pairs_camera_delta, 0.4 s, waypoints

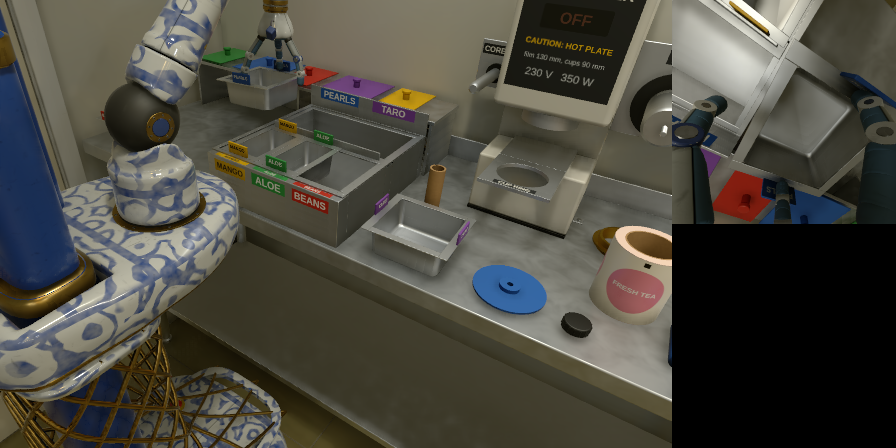R -155 -385 1195, -7 84 53, -86 -32 39, 142, tips 0 -76 147, 76 41 144, -75 41 144. Base. Camera 1425, 5 -83 -56

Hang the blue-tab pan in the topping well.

position x=+82 y=+9 z=-50 rotation rx=+0.3 ry=+0.1 rz=-0.3 thumb thumb_x=+0 thumb_y=+0 thumb_z=-1 index index_x=+28 index_y=+5 index_z=-19 middle middle_x=-28 middle_y=+5 middle_z=-18 | base forward=+0 left=+0 turn_left=+0.0
